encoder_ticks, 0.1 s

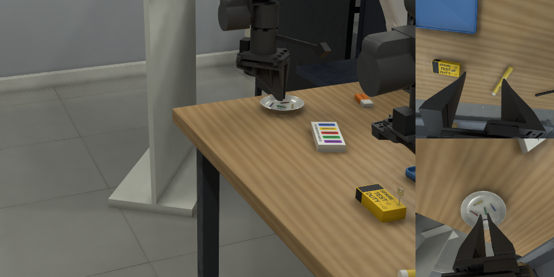R joints 3 27 91 61 90 44, 413 -253 32, 1 -1 -100, 66 75 0, 12. L joints 1 29 72 83 90 1, 397 295 106, -8 1 -100, -1 100 1, 75. Camera 948 938 507, -27 -87 -41, -95 30 0
2079,2357,3085,2747,3076,2552,12,2057,2379,2871,2993,3075,2064,75

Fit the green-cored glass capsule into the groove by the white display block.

2083,2360,3098,2727,3077,2555,12,2057,2379,2871,2993,3075,2064,75
